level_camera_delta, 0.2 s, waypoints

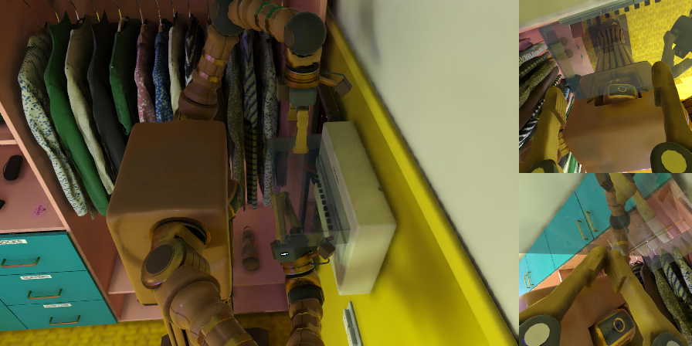R 43 569 533, -25 -70 67, 48 52 71, 0. L 78 478 645, 0 100 0, 7 0 -100, 100. Camera 2039, 0 68 73, 100 0 0

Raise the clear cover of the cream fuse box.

R501498500500501500501 L500501500500500500500
